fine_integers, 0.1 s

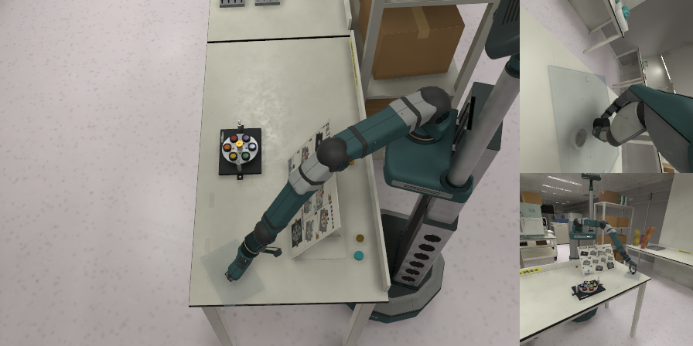R 557 516 923, 42 -9 -90, 24 97 2, 9, tips 18 30 124, 16 63 125, 7 45 62. Base. Camera 191 1030 2565, 21 -48 -85, -95 -31 -6
55703,51646,92313,3359,26777,-507,857,1767,3026,12402,1595,6263,12542,668,4503,6225,0,0,0

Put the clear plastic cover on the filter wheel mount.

55570,51659,92221,1356,25324,-259,0,1356,4707,11814,1846,4482,11845,666,4454,6291,0,0,0
